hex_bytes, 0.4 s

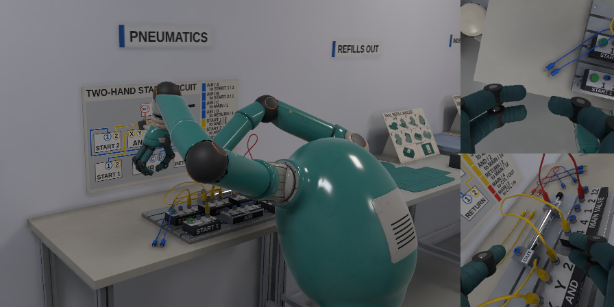R -34 494 1684, 13 45 88, 88 35 -31, 71, tips 0 -45 144, 12 43 145, -12 44 145. L -212 387 1356, -21 96 19, 66 0 75, 21, tips 0 20 130, 12 -19 131, -12 -18 130. Base. Camera 1489, 0 24 97, 100 -2 0

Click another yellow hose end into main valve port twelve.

92278265D800800800704800800800800800800800800800800800800800800800D4E800800800800800800800800800800800800
